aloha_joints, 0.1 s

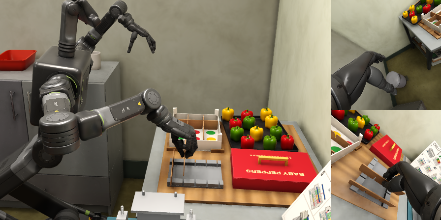R joints 111 80 -98 126 60 -65 56, 478 -332 891, 9 -1 -100, 99 -5 9, 0, tips 14 42 124, 22 54 125, 5 54 124, -10 40 62, -19 36 58. L joints -45 81 103 123 97 -99 24, 323 432 1051, 0 0 -100, -100 0 0, 96, tips 15 12 123, 21 -106 124, 4 -106 125, -13 -107 122, -28 -104 102. Torso joints 182. Base. Camera 368 -1514 1517, 4 93 -37, 100 -4 1
[-0.791, 1.405, 1.799, 2.144, 1.685, -1.735, 0.419, 1.00, 0.015, 0.012, 0.123, 0.021, -0.106, 0.124, 0.004, -0.106, 0.125, -0.013, -0.107, 0.122, -0.028, -0.104, 0.102, 1.940, 1.399, -1.711, 2.200, 1.041, -1.142, 0.977, 0.00, 0.014, 0.042, 0.124, 0.022, 0.054, 0.125, 0.005, 0.054, 0.124, -0.010, 0.040, 0.062, -0.019, 0.036, 0.058, 0.182, 0.000, 0.000, 0.000]

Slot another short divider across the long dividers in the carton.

[-0.793, 1.404, 1.797, 2.145, 1.684, -1.732, 0.418, 1.00, 0.015, 0.012, 0.123, 0.021, -0.106, 0.124, 0.004, -0.106, 0.125, -0.013, -0.107, 0.122, -0.028, -0.104, 0.102, 2.068, 1.348, -1.712, 2.161, 1.206, -1.159, 0.837, 0.00, 0.018, 0.066, 0.112, 0.021, 0.041, 0.120, 0.005, 0.042, 0.118, -0.010, 0.041, 0.062, -0.019, 0.035, 0.059, 0.183, 0.000, 0.000, 0.000]
